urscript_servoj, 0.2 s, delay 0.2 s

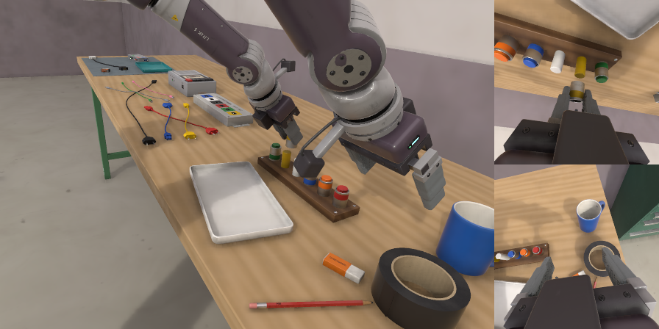R joints -2 48 15 71 34 6 -39, 702 -148 170, 65 9 -76, 15 -99 1, 94. L joints -4 57 33 36 141 -19 51, 732 189 100, 63 16 -76, -24 97 0, 27. Torso joints 781. Camera 358 -425 369, 36 82 -45, 93 -37 7
servoj([-0.0431, 0.8304, 0.2651, 1.2387, 0.5896, 0.1096, -0.6752]) # right
rq_move(0) # right
servoj([-0.0666, 0.9930, 0.5842, 0.6274, 2.4634, -0.3244, 0.8917]) # left
rq_move(182) # left
set_torso([0.781])

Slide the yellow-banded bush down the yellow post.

servoj([-0.0430, 0.8318, 0.2640, 1.2384, 0.5886, 0.1096, -0.6742]) # right
servoj([-0.0714, 0.9658, 0.6641, 0.6092, 2.3936, -0.3036, 0.9679]) # left
rq_move(209) # left
